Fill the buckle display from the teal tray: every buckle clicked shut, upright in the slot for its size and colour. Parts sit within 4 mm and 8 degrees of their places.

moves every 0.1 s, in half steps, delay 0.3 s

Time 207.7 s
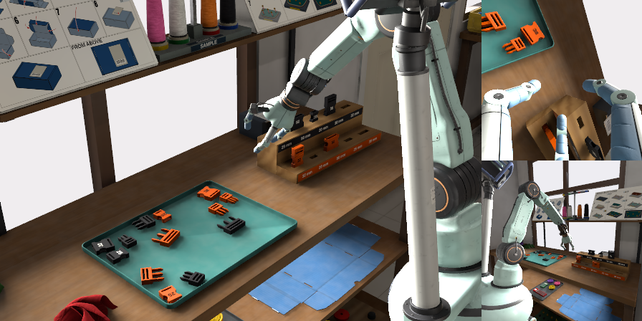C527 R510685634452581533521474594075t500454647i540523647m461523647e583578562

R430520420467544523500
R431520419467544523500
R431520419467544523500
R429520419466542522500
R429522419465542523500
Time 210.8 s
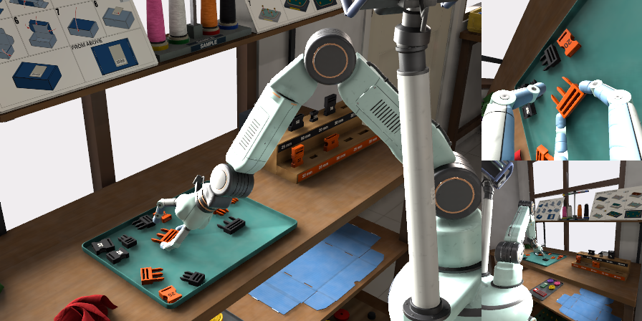C527 R453714566436571530564571470062t500464646i535519646m464519647e544598550

hold
R500498500t500498501i492499499m508500499
R500486500t500499500i489498498m511498498
R505472503502498499500t500501500
R526460520509490495500i488497498
R548454543520482490500m512498498
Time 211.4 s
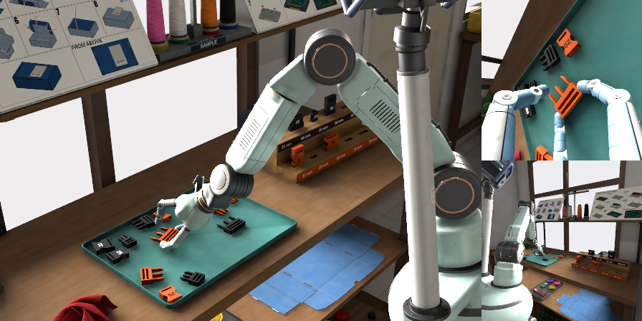C527 R453714566436571530564571470056t500469645i535516646m465516646e544599550

R571458560529472485500
R584464568537466481500
R590470572540464478500m512498497
R592474571540464478500
R592476571540464478500
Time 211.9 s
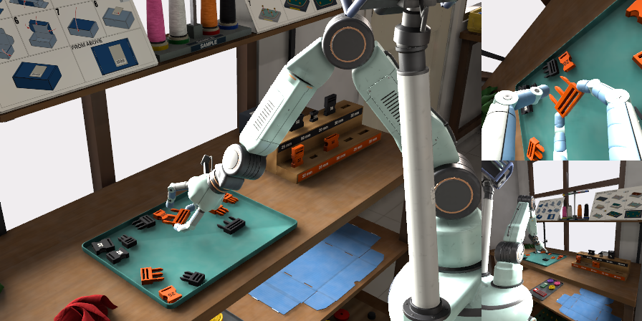C527 R463704574436571531572569489055t500470645i534515646m465516646e555590552

R593476573540464478500
R593476573538464477500
R595476571538464474500i488498497
R593478573538464474500
R592480574537464475500
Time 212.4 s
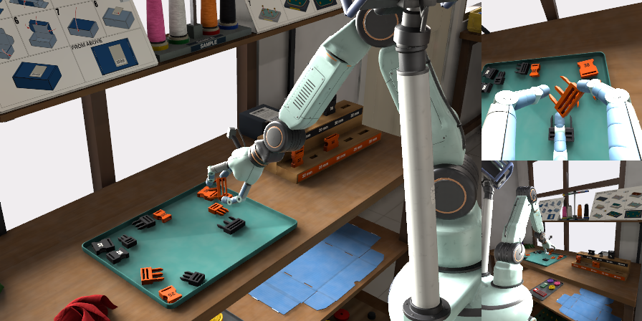C527 R487696594438570536578549539054t500470645i535515646m465515646e573580556

R593480575537464475500
R594480574535466477500
R592482574534466475500
R593482575536466474500
R591484577537466473500
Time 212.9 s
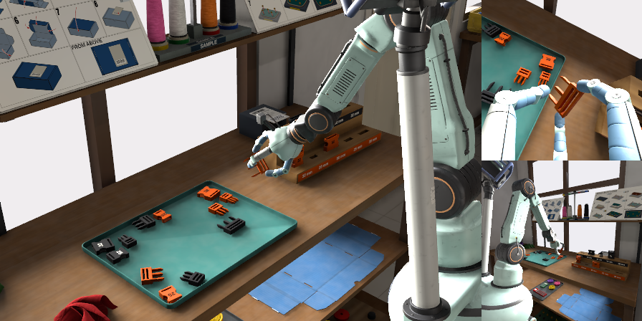C527 R513690614441570540564511576054t500470645i534515646m465516646e587575554

R589486576537464473500
R587488578536464471500
R587492581536464471500
R585496582536464471500
R582498585535466470500
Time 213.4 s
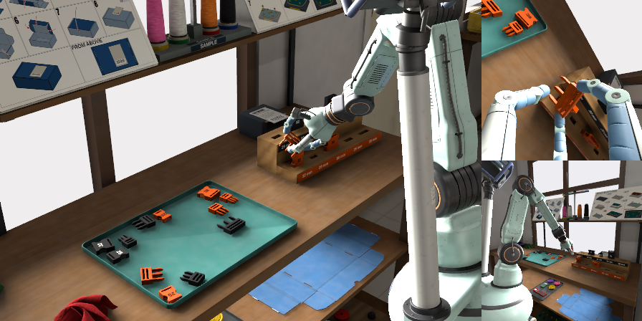C527 R538686634443569544534471590054t500470645i534515646m465516646e592575555

R581504589535466470500
R572512588535464470500
R557522583535464470500
R541530573535466470500
R521528551529472472500
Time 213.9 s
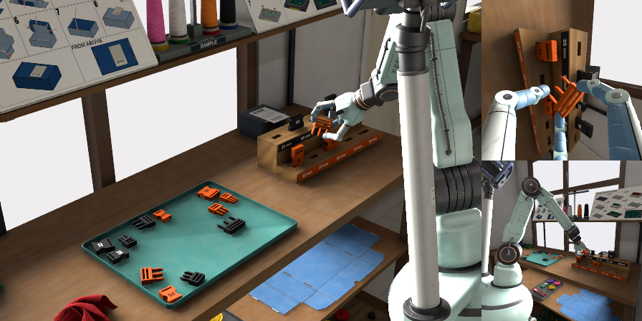C527 R561685658445569548491439578054t500470645i534515646m465516646e594578568

R505522527521480479500
R498512510514490488500
R497502503505496496500
hold
R500500500
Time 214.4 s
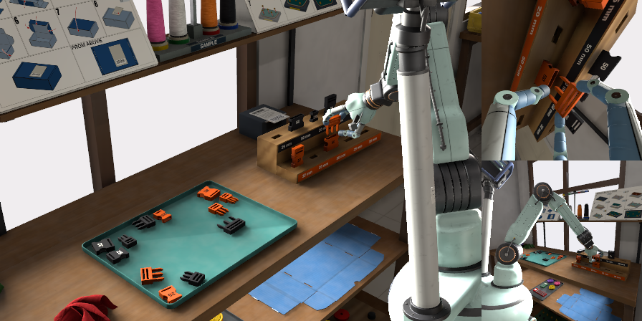C527 R570692674448568551455427551054t500470645i534515646m465516646e596585583

hold
hold
hold
hold
hold
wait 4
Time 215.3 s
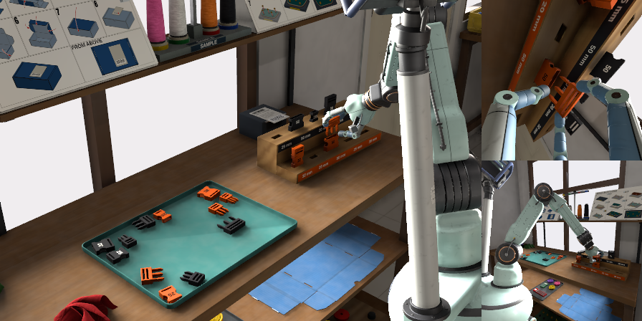C527 R570692675448568552453427549054t500470645i534515646m465516646e596586583

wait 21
R500504497501502502500
R499510496501502504500
R499512496501502504500
R502512499
R502512499
R502510499
R500510500
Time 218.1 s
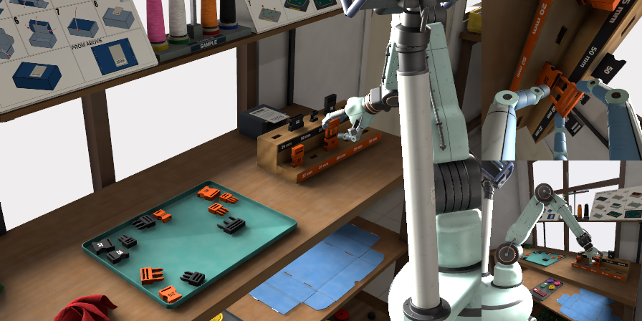C527 R570694674448566553455425549054t500470645i534515646m465516646e596586584

R500512500
R500512500
R499512498
R499512498
R500510500
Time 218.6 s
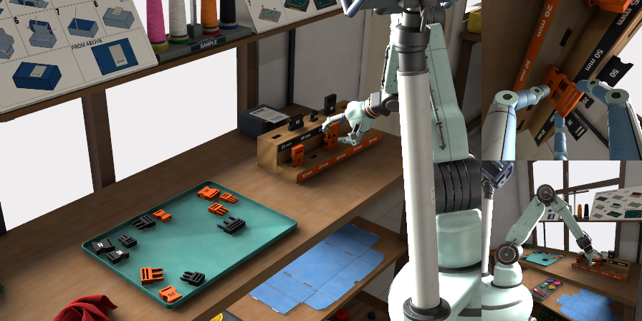C527 R570697674448566553455425549054t500470645i534515646m465516646e596587586

R500510500
R500510500
R500512500
R500510500
R500504500
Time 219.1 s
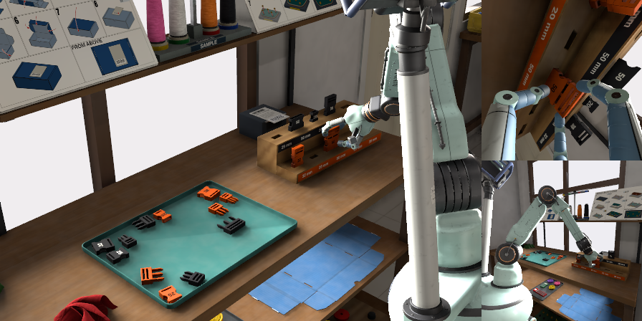C527 R570700674448566553455425549054t500470645i534515646m465516646e596589588

R500498500
R500494500
hold
hold
hold
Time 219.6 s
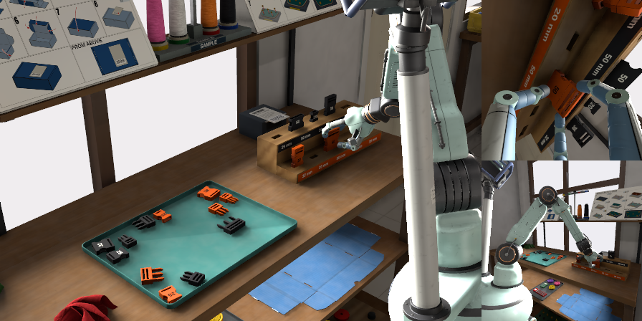C527 R570701674448566553455425549055t500470645i534515646m465516646e596589589

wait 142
R500502500
R500504500i489498498m511497498
Rt500496501i493500499m508499499
Rt500490501i500504500m501503500
Rt500486502i505506501m496506501
Ri505507500m496507500
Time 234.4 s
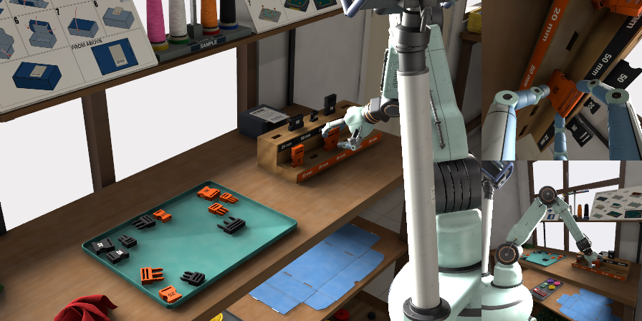C527 R570701674448566553455425549055t500470645i534515646m465516646e596589589

Ri504506500m496506500
Rt500498500i501503500m498502500
hold
R500498500m500499500
R500488500503502500500
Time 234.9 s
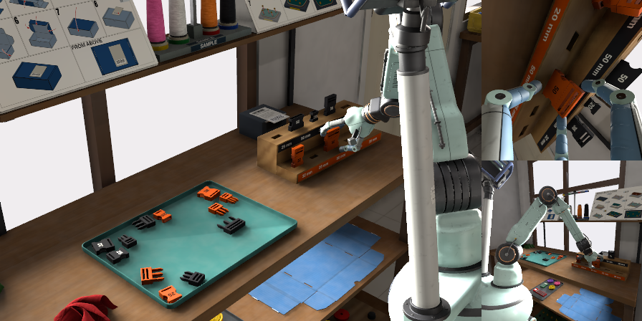C527 R570701674448566553455425549074t500456647i539522646m461523646e596589589

R497472500506500500500i500499500m501500500
R488450492510494496500
R473434481516488491500t500506500i495497500m505497500
R449442463520476480500t500512500i490494500m510494500
R429462450520464469500t500512500i490494500m510494500
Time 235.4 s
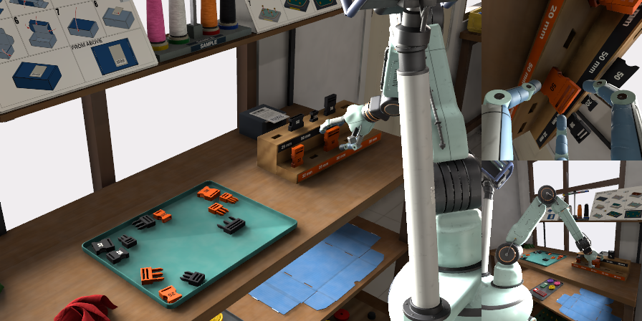C527 R570698674448565555455424548075t500455647i539523646m460523646e596588587

R417478445519456464500t500511500i490494500m510494500
R413488443521454463500t500506500i496498500m504498500
R414496442521454466500i496498500m504498500
R414500442520452469500t500504499i496498499m504498499
R416504444520452469500t500501500i498499500m502499500
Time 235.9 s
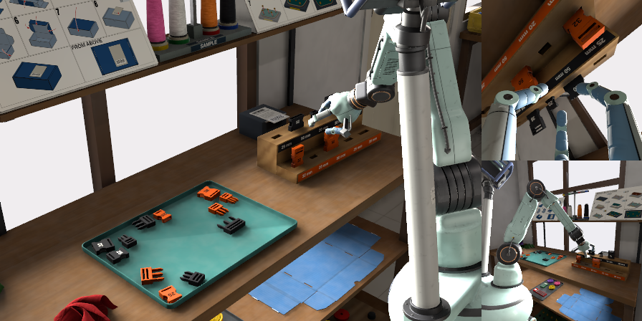C527 R555685663447567553431430519050t500468647i529516647m471517647e592580571

R416508444520452469500
R413512441522450470500
R414512442522450473500t500499500
R414514442523450472500
R414516442523450472500
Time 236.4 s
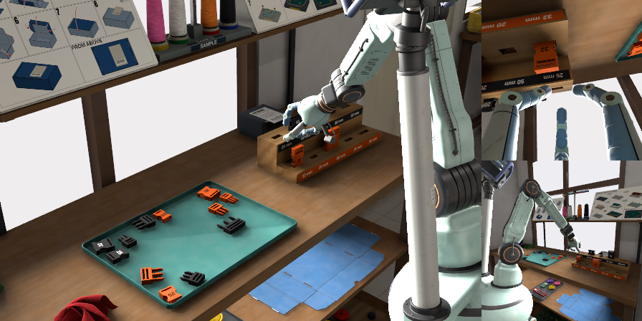C527 R534686649448572545415453476040t500473647i525514646m475514646e588578563

R414518442524450473500
R414518442526450475500
R416518444526450478500
R416518444527450479500
R414520442528452478500
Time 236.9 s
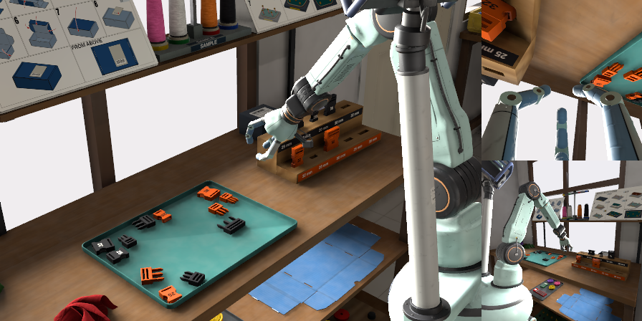C527 R511690632449577537429486431042t500472647i525514647m475515647e581579562

R416520444530452479500
R417522442530452479500
R417522442532454479500
R417522442532456479500
R417524442534456481500
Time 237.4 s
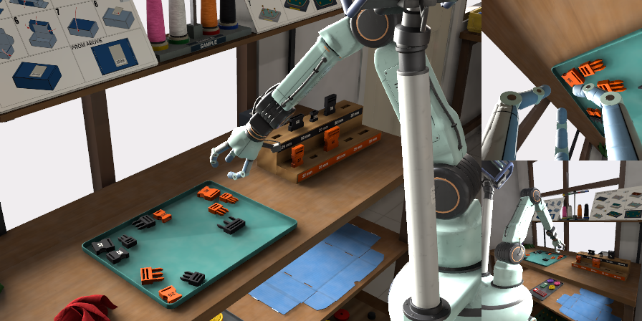C527 R485696614449579534473523407042t500472647i525514647m475515647e570584562

R416526444535454482500
R416526444537456481500
R424528447538458483500
R435528453538460483500
R455524470534470484500
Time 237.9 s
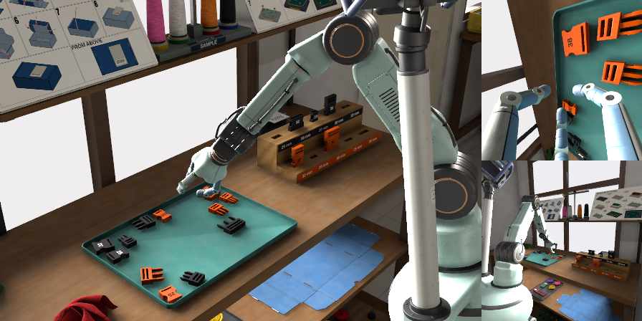C527 R463703598449577538520553418042t500472647i525514647m475515647e554592559

R475518484526480488500
R491510492515488492500
hold
R500500500
hold
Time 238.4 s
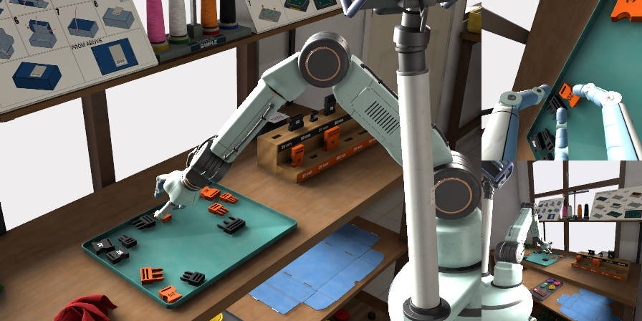C527 R448710588448572546551569449042t500472647i525514647m475515647e541602554

R500502500
R500514500
R503526500501500502500
R503526500
R500520500t500505500i495497500m505497500
R500512500i491495500m509495500
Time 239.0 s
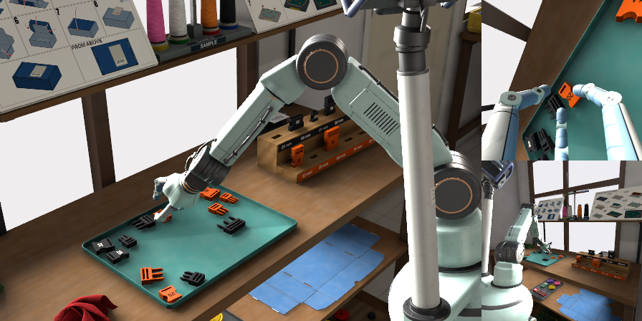C527 R448711587447572546553570452042t500472647i525514647m475515647e540603554

R500506500t500505500i496498500m504498500
Rt500505500i500501500m500501500
R500502500t500505500
Rt500502498i494498498m506498498
Rt500504498i490496497m510496497
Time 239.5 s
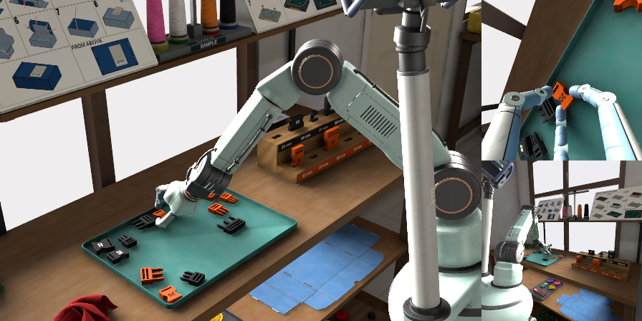C527 R448716587447571546552570452031t500476647i520511647m479511647e538605555

Rt500505497i487494495m513494495
hold
hold
hold
hold
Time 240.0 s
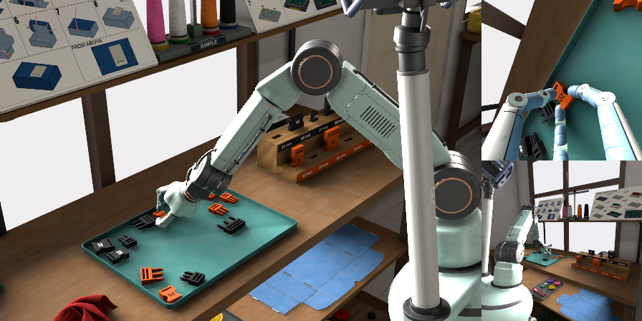C527 R448716587447571546553570452024t500483645i520508646m480508646e538606555

hold
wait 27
R500486500500500503500t500498501i491500497m509500497
R504472502498502504500t500499500i489499496m511499496
R525462513491510508500t500501500i488498496m512498496
R547460526481520512500
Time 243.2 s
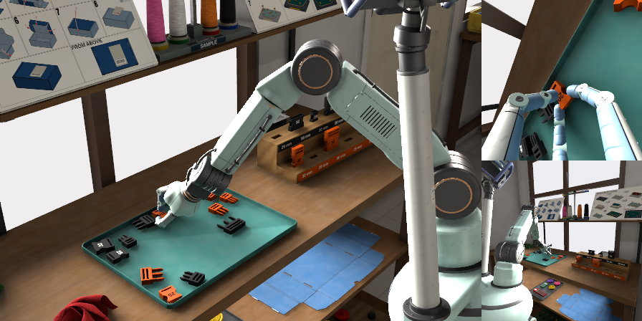C527 R448716587447571546553570452021t500485643i519506646m480506646e538606555

R564466534471530512500t500501500
R576476537464538513500
R581484538459542514500i488498495m512498495
R584486538459544514500
R586488537462544515500
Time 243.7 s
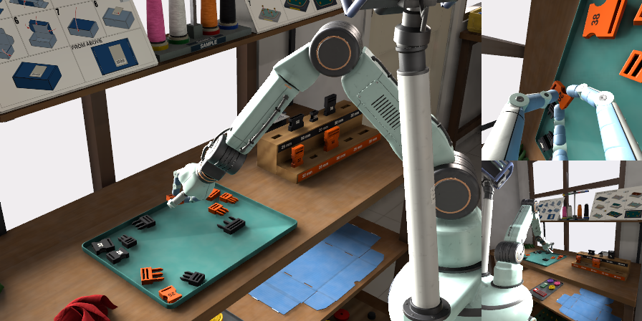C527 R459706593448574544536565433021t500486643i519506646m480506646e548597556

R584490535465546515500
R586492534465548515500
R586494534465546515500
R586494534468548515500
R587496532469550516500
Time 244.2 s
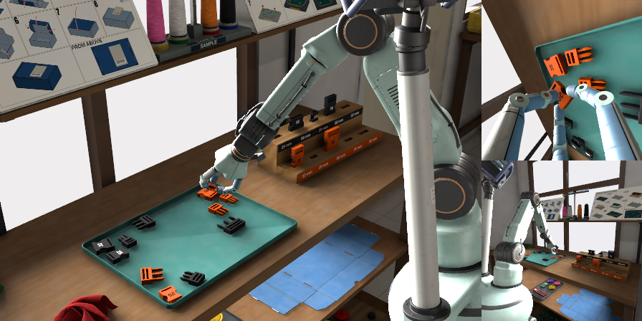C527 R482703603454581536493537407021t500486643i519506646m480506646e563587560

R587498532472550517500
R586498534472550517500
R584498535473552518500
R583498536476552518500
R583498536476552518500
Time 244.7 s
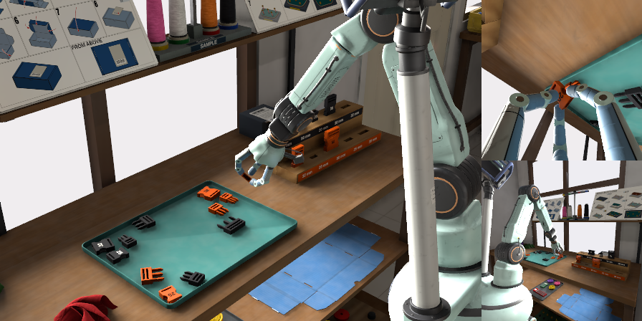C527 R503701612456584532452507413021t500486643i519506646m480506646e576581561

R583498539477554520500
R581498541480554520500
R579498545482554522500
R576500547482554522500
R577500552481554524500
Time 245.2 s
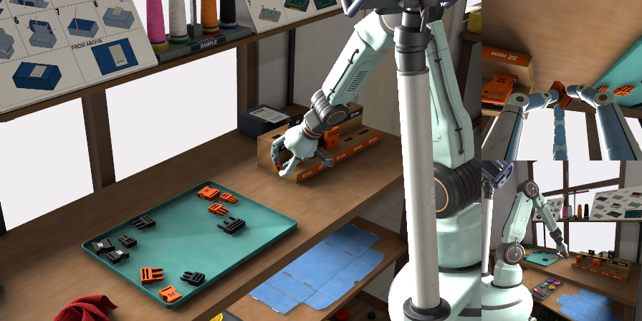C527 R526700622456584533418477448021t500486643i519506646m480506646e585578560

R573500556484554525500
R565502562486554526500
R554504570488550529500
R543506576490546531500
R523510578489542533500
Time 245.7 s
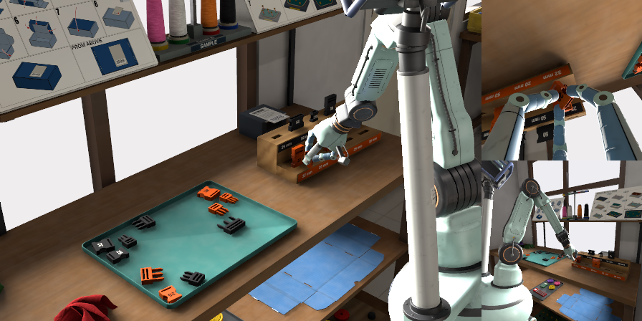C527 R549699638457580542413451505021t500486643i519506646m480506646e589578563

R504512574488540535500
R492512555488532532500
R490508531491522526500
R492504512496512517500
hold
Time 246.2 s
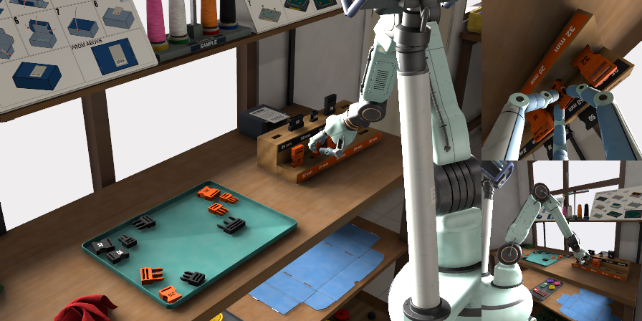C527 R555702659452572550442431543021t500486643i519506646m480506646e589584578

hold
hold
R500500500
hold
hold
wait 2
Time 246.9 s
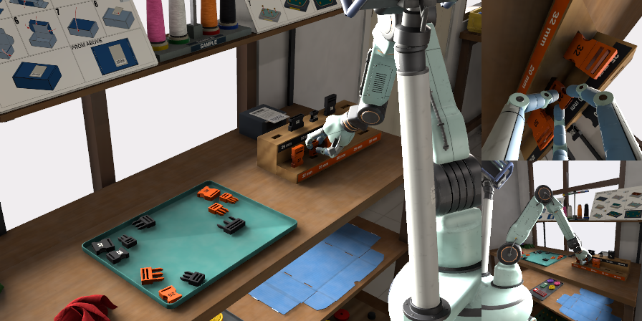C527 R554703661449569552452427550021t500486643i519506646m480506646e589586582

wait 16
R500504497501500502500
R500510497503500503500
R502512499
R500512500
R499510498497500497500
R499506498488500489500
R498502501481500482500
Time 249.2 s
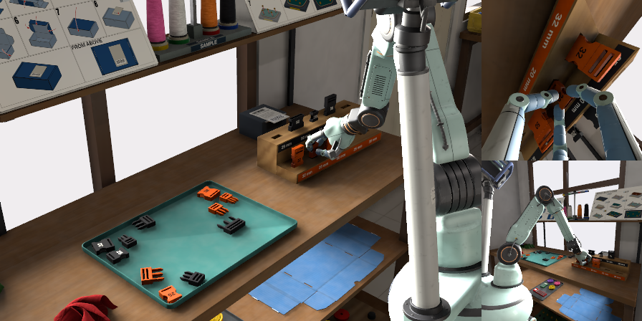C527 R554704661448568552453426549021t500486643i519506646m480506646e589587583

R498500501480500480500
R498500501481500482500
R498500501487500485500
R498502501489500488500
R500502500489502491500
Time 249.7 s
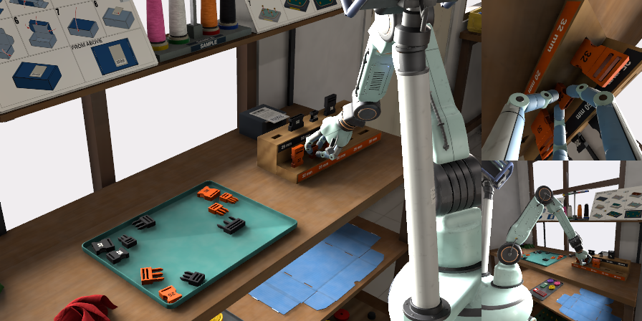C527 R554706661456578544446438556021t500486643i519506646m480506646e588587582

R500502500489502491500
R500502500491500489500
R500502500491500489500
R498502501489500491500
R501502502491500492500
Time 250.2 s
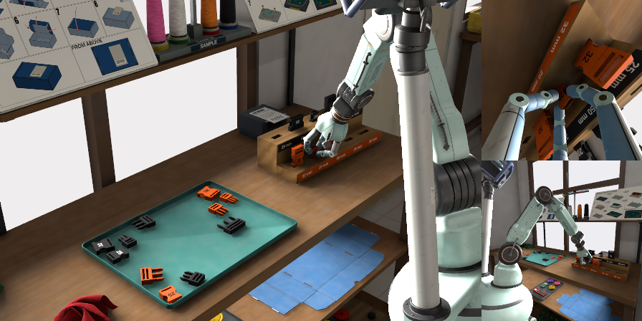C527 R554707661465587536440450563021t500486643i519506646m480506646e586587582

R503502500495500494500
hold
R500502500
hold
hold
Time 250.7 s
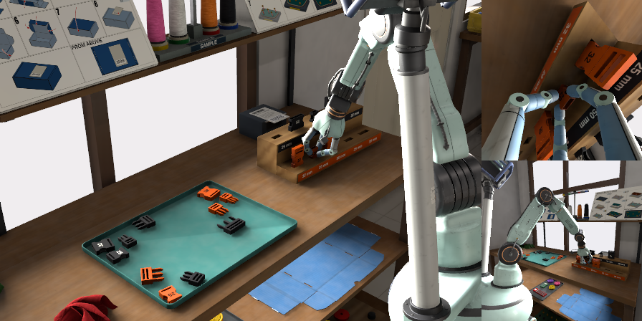C527 R554707660473592528436461566021t500486643i520506646m481506646e585588583

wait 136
Ri489497496m511497496
Rt500498501i491499497m509499497
Rt500492502i498503499m502503499
Rt500488503i504506501m496506501
Rt500489502i504506501m496507501
Rt500494501i504506501m496506501
Ri502503500m498503500
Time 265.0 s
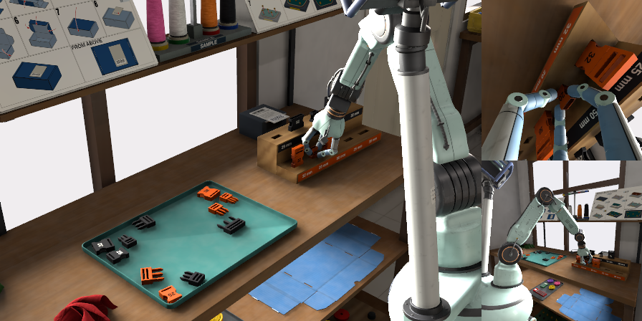C527 R554707660473592528436461566024t500483644i520507646m480507646e585588583

Rt500498501
Rt500497501m500499500
R500490500503500500500
R499476498504500502500
R498458494508496501500
R494442490514490498500t500497500i503502500m497502500
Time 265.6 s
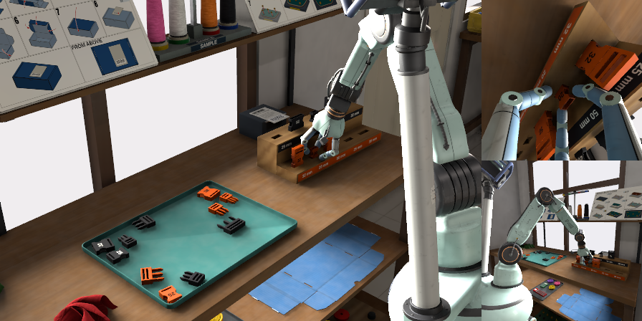C527 R554707661473592528436461566039t500474646i524514646m476514646e585588583

R480444475522474494500t500485500i513508500m486508500
R469454458525458489500t500484500i515508500m485509500
R464468449525452483500i511506500
R458478446525448480500
R455488443523448480500
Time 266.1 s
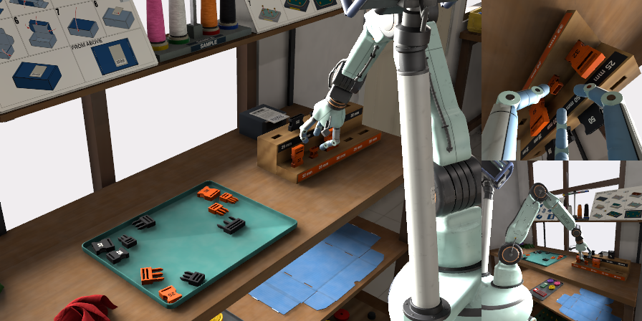C527 R552696658471589536429455555050t500466647i528517647m472516647e587582573

R455494443523448480500
R457498442523446480500
R457502442521446479500
R455504443521448479500
R456508440523448477500
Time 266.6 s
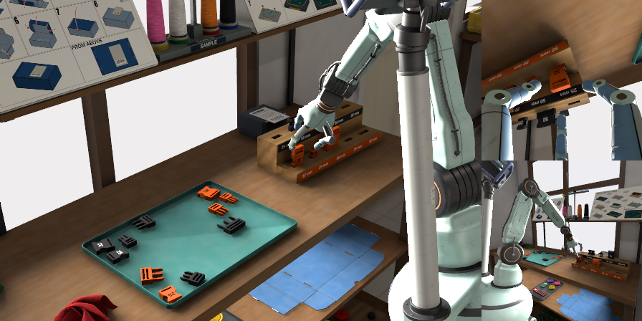C527 R541690643467585541408462504074t500455647i539522647m461523647e588577560

R457508442521448479500
R455510443521446479500
R457512445521448479500
R455512443521448479500
R455512443521448479500
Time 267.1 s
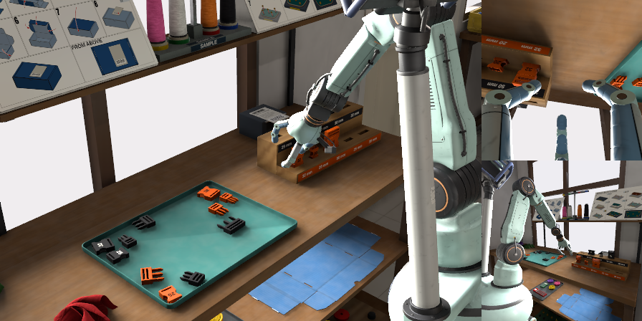C527 R529692627463583542413486452075t500455647i539522647m461523647e589575555

R454512442523448477500
R454514442524446479500
R454514445524446479500
R454516445524448479500
R455516443524448479500
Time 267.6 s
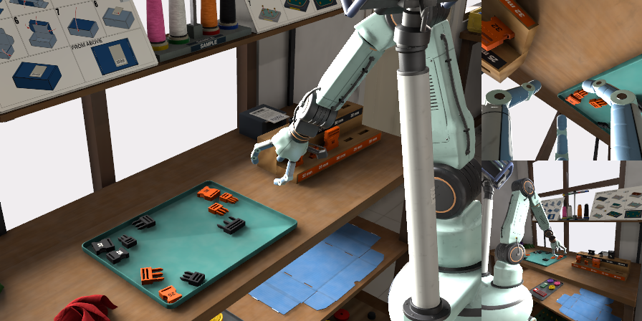C527 R517696611459582541447515416075t500455647i539522647m461523647e586576554

R457518445525448480500
R457518445525448480500
R455520443527448479500
R457522445527450479500
R459524448527450479500
